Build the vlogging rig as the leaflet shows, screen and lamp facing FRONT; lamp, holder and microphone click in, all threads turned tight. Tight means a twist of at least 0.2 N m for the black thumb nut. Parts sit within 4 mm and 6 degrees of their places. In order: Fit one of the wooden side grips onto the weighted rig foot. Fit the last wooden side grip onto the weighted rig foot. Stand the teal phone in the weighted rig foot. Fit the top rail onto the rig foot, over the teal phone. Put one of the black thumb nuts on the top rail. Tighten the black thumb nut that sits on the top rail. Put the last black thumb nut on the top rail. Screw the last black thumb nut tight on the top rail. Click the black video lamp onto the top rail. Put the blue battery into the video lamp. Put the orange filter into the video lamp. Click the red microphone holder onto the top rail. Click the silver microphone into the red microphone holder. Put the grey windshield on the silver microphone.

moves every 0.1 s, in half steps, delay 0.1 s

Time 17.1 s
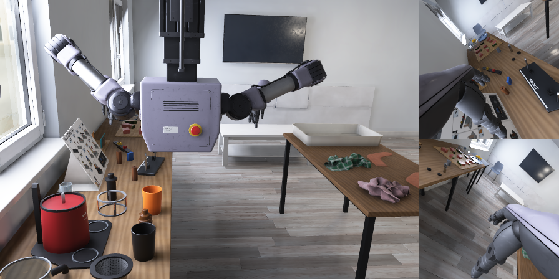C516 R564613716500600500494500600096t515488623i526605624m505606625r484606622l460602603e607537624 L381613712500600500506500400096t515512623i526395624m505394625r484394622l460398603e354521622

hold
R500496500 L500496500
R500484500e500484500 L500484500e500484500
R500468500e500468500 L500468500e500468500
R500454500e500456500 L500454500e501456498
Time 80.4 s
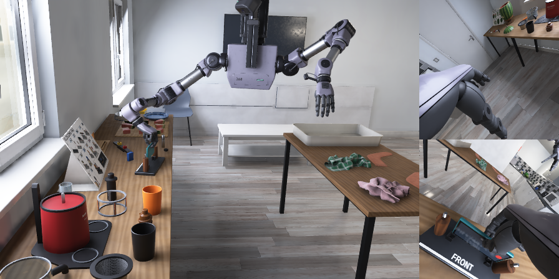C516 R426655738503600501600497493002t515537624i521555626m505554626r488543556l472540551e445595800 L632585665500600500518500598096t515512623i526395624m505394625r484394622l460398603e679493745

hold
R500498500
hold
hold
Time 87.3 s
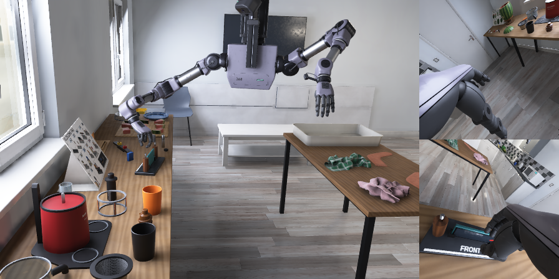C516 R415654740500600502585501447025t515527624i522567626m505567626r489541563l473538558e437584813 L632585665500600500518500598096t515512623i526395624m505394625r484394622l460398603e679493745

R455508512499562502500
R456508510497558501500
R458508509497554501500
R468506508499542502500
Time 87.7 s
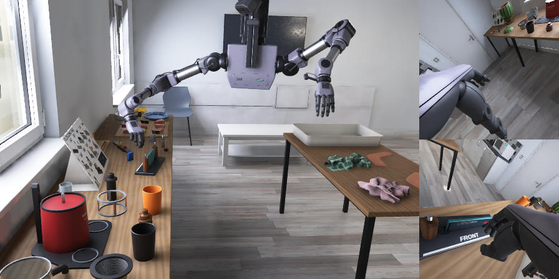C516 R405656742501600501554501416025t515527624i522567626m505567625r489540566l473538559e434575820 L632585665500600500518500598096t515512623i526395624m505394625r484394622l460398603e679493745

R479504505500528500500
R490502501500516500500
R496502500
hold
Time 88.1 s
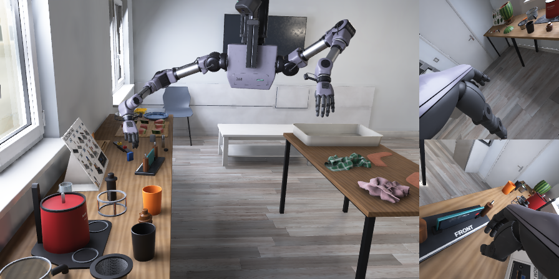C516 R402656743501600501538501407025t515526624i522567626m505567625r489540566l473538559e433573822 L632585665500600500518500598096t515512623i526395624m505394625r484394622l460398603e679493745

hold
B500500499
B496499490
B490496473
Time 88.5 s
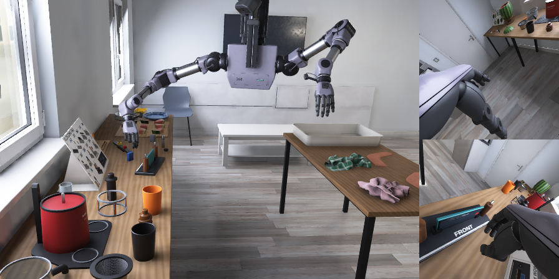C516 R401656743500600501538501407025t515526624i522567626m505567625r489540566l473538559e433573824 L631585664500600500518500598096t515512623i526395624m505394625r484394622l460398603e678493744

R500500504 B483494455
B478492443
B475492437
B477493442
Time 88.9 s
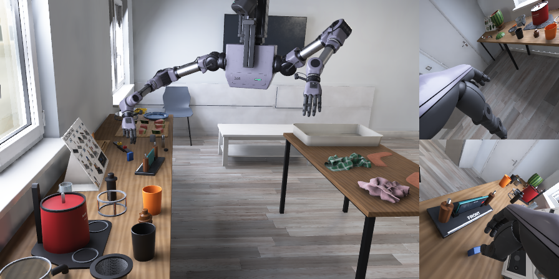C516 R393656775500600501525501403025t515526624i522567626m505567625r489540566l473538559e436573853 L610585665500600500531500595096t515512623i526395624m505394625r484394622l460398603e666493737

B482494451
B488496467
B495498486
hold
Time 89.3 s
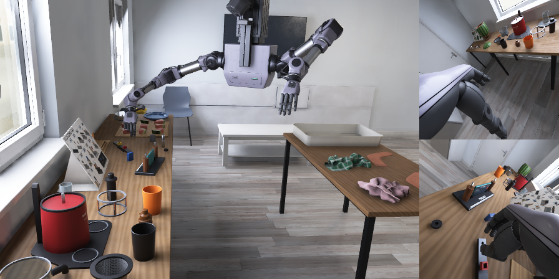C516 R390656803501600501513501401025t515526624i522567626m505567625r489540566l473538559e441573871 L592585669500600500543500590096t515512623i526395624m505394625r484394622l460398603e658493734

hold
hold
hold
R498500500500502500500i500501500m500501500
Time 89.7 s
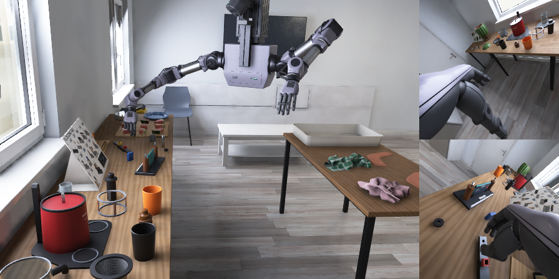C516 R390656803501600501513501401025t515526624i522567626m505567625r489540566l473538559e441573872 L592585668500600500543500590096t515512623i526395624m505394625r484394622l460398603e658493734

R493502504500512500500t500496501i500504500m500504500
R483504510500524500500t500493501i501508500m500507500
R473506516500538500500t500491500i501509500m500509500
R467508517500548502500
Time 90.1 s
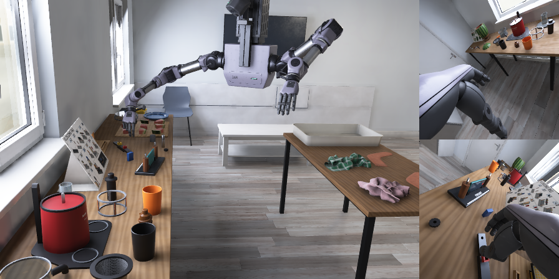C516 R387657805501600501496501400038t515521625i523574626m505573626r489540566l473538559e440570873 L592585668500600500543500590096t515512623i526395624m505394625r484394622l460398603e658493734

R462510520500554502500
R462512522500558500500
R460510521500560500500
R462510522500558502500
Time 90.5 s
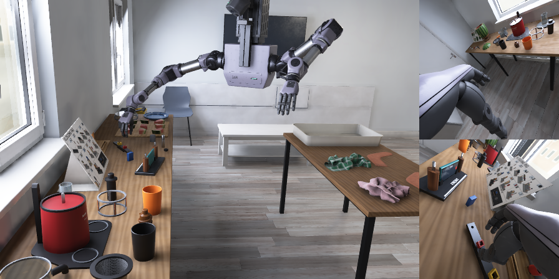C516 R380659809501600501462501408045t515517624i523577626m505577626r489540566l473538559e441569875 L592585668500600500543500590096t515512623i526395624m505394625r484394622l460398603e658493734

R462510520500558502500
R462512520500556502500
R463524518500554502500
R469536517501544502500
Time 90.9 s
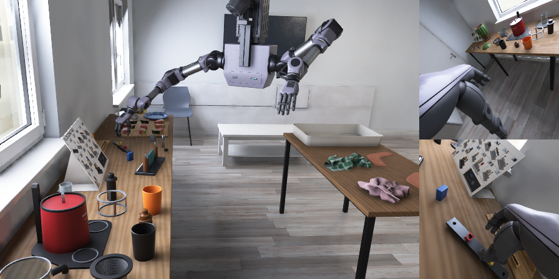C516 R371662814501600500425501434045t515517624i523577626m505577626r489540566l473538559e447580876 L592585668500600500543500590096t515512623i526395624m505394625r484394622l460398603e658493734

R481542510501528502500
R493538504500512502500
R498524501
R500510500
